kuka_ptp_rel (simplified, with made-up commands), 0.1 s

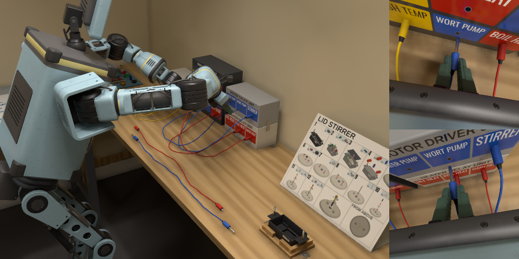R joints 122 31 -107 89 -119 60 -109, 674 -166 154, 60 0 -80, -1 -100 -1, 12. L joints 115 19 -116 79 -126 51 -98, 680 109 51, 61 0 -79, 1 -100 1, 13. Torso joints 422. Base. Camera -339 -1568 970, 46 76 -47, 86 -51 0

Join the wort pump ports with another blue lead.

R: PTP_REL {A1 -0.04, A2 -0.28, A3 0.10, A4 -0.87, A5 0.38, A6 -0.21, A7 -0.65}
R: GRIP(0.0)
L: PTP_REL {A1 0.01, A2 -0.09, A3 -0.01, A4 -0.44, A5 0.58, A6 -0.15, A7 -0.78}
L: GRIP(0.4)
